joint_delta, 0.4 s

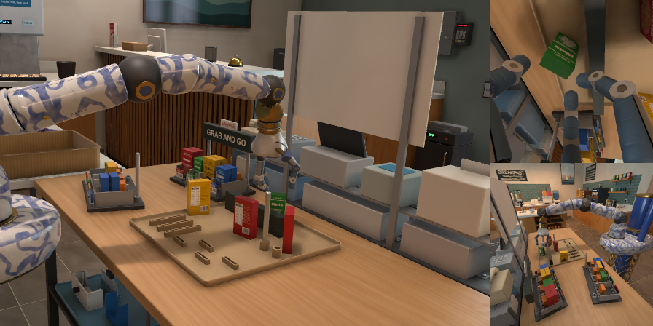R joints 18 66 28 39 -18 70 -143, 733 -78 109, 16 11 -98, -77 64 -5, 45, tips 0 -60 146, 14 8 147, -14 8 146. Torso joints 536. Base. Camera -60 -1055 491, 57 78 -25, 81 -58 5

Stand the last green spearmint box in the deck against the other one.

R498518494506498474514500t500500500i500500500m500500500
